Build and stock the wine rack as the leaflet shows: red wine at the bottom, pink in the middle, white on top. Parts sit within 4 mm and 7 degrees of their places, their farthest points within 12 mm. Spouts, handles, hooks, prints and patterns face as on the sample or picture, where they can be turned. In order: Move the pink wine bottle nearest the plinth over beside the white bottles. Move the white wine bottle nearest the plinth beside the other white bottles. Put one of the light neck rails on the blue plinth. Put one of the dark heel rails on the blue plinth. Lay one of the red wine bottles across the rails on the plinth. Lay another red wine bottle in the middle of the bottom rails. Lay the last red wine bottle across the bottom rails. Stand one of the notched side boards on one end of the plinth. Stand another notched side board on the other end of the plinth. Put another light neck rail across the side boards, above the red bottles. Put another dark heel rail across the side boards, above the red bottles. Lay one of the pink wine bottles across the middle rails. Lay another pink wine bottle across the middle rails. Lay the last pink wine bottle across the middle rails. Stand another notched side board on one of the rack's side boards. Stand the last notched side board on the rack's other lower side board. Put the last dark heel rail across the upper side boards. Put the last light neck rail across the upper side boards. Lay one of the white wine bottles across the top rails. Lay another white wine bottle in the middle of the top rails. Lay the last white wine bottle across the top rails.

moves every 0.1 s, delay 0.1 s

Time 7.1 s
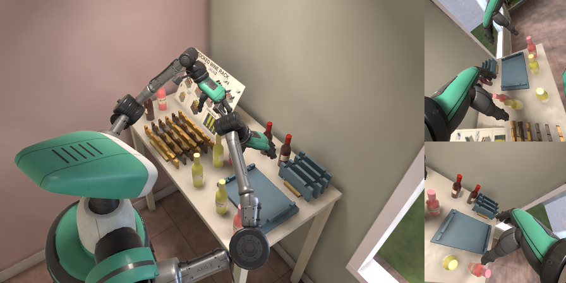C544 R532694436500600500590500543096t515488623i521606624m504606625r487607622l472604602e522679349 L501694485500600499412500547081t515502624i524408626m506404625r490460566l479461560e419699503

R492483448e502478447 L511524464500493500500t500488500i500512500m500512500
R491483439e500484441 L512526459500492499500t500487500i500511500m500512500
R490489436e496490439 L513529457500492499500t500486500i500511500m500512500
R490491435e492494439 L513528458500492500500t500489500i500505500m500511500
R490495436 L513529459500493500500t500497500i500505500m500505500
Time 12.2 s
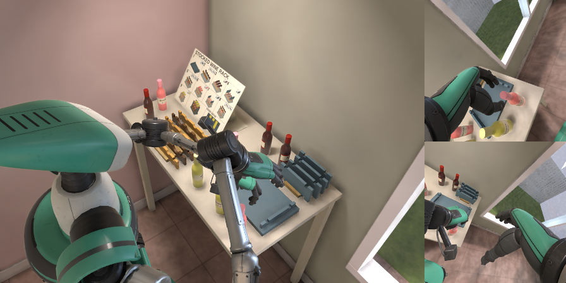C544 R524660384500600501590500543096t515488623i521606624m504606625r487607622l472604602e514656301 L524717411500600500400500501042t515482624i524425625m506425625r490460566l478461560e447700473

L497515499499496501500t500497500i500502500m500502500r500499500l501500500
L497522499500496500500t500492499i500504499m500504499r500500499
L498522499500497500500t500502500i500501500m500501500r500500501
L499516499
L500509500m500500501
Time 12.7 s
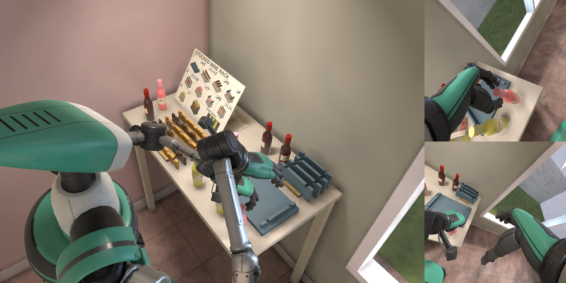C544 R524660384500600501590500543096t515488623i521606624m504606625r487607622l472604602e514656301 L523726411499600499400499495032t515476624i524429625m506429625r490460566l479461559e445704472

L500504500
hold
hold
Lt501494501i497507500m498507500
Lt502482499i498511499m497512497
Lt503476495i499514496m498514494
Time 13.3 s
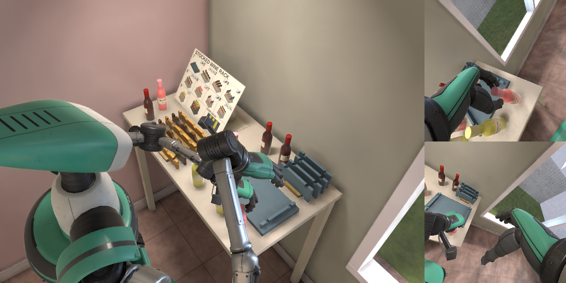C544 R524660384500600501590500543096t515488623i521606624m504606625r487607622l472604602e514656301 L523727411499600499400499495018t516469625i521436625m504436625r490460566l479461560e445705472

Lt504474493i500514495m500514494
Lt504469488i499514495m501513494
Lt503469487i499514495m501513493
Lt502470487
Lt501472487i498515494
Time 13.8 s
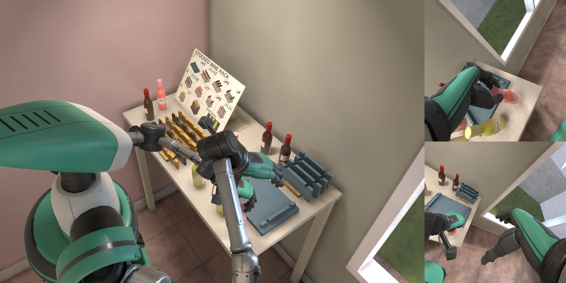C544 R524660384500600501590500543096t515488623i521606624m504606625r487607622l472604602e514656301 L523727411499600499400499495014t520465624i523437625m504437624r490460566l479461560e445705472

Lt500472488
Lt500473488
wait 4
L500498500
hold
hold
hold
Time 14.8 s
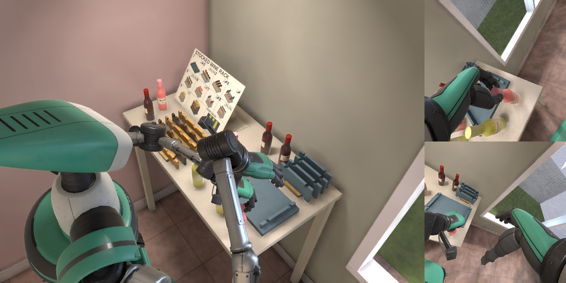C544 R524660384500600501590500543096t515488623i521606624m504606625r487607622l472604602e514656301 L523727411499600499400499495014t520465624i522436624m503437623r490460566l479461560e445705472

L499495500
L498489500
L494479500500504500500
L486471502500510500500
L473468506500518500500
L461470511500526500500
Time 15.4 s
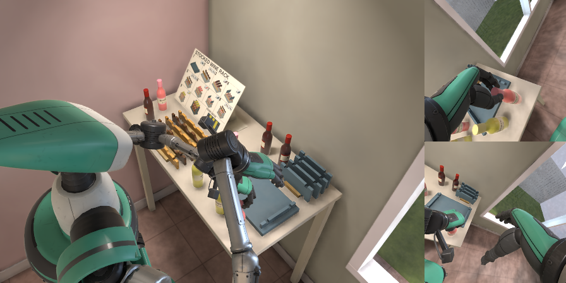C544 R525660384500600501590500543096t515488623i521606624m504606625r487607622l472604602e514656301 L519718411499600499400499504014t520465624i522436624m503437623r490460566l479461560e443701476

L453475520500531500500
L449480528500533500500e452489538
L449485535500533501500
L451489540500533501500
L455492544500532501500
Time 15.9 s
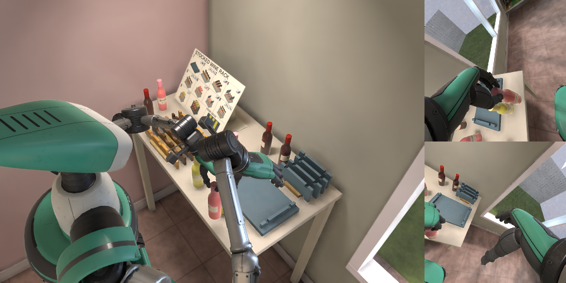C544 R524660384500600501590500543096t515488623i521606624m504606625r487607622l472604602e514656301 L493707426500600500420500560014t520465624i522436624m503437623r490460566l479461560e419696493

L459496546500531501500
L462499547500531501500
L465502550499531501500
L469506553499532501500
L473510555499533501500
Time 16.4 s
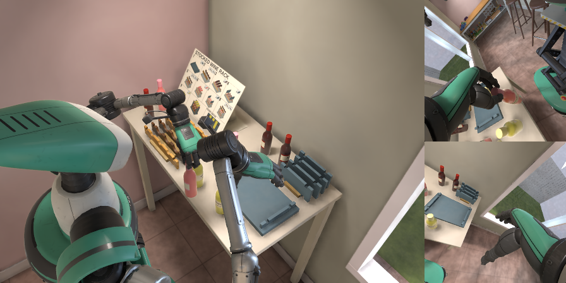C544 R524660384500600501590500543096t515488623i521606624m504606625r487607622l472604602e514656301 L474708450500600500462500592014t520465624i522436624m503437623r490460566l479461560e394688498

L480515555500534501500
R500500500 L487519553500534501500
L496523547499533501500
L503524541499531501500e525506499
L506521530500525501500e523497501
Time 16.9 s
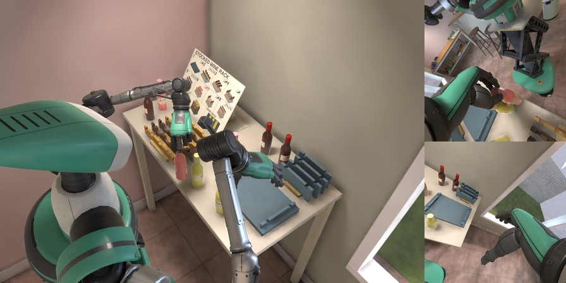C544 R524660384500600501590500543096t515488623i521606624m504606625r487607622l472604602e514656301 L469718475500600498518502598014t520465624i522436624m503437623r490460566l479461560e397691498

L506514519501517500500e517495501
L504507509501509500500e510498500
L501502503
hold
hold
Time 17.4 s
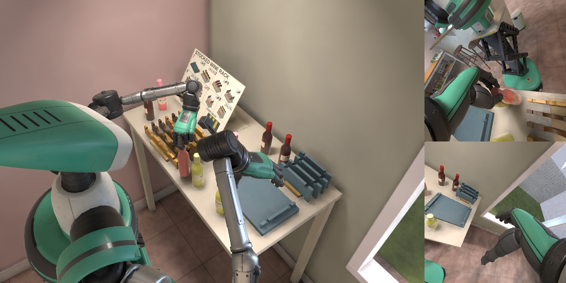C544 R524660384500600501590500543096t515488623i521606624m504606625r487607622l472604602e514656301 L470722481500600499533501594014t520465624i522436624m503437623r490460566l479461560e402689498

hold
L500503500
L500507500e498498501
L500510499e498497501
L500511499e498497501
